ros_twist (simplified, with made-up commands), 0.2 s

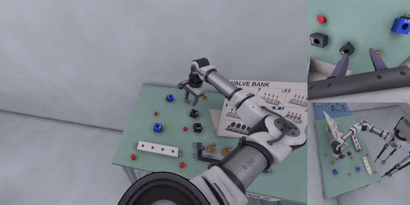R 791 -98 96, 0 -2 -100, 72 69 -1, 54. Base. Camera 249 15 614, 68 13 -72, 19 -98 0

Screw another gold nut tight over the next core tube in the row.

twist: {linear: {x: 0.244, y: -0.003, z: -0.076}, angular: {x: 0.06, y: 0.05, z: 1.25}}
gripper: {position: 0.054}
cmd_vel: {linear: {x: 0.000, y: 0.000}, angular: {z: 0.00}}
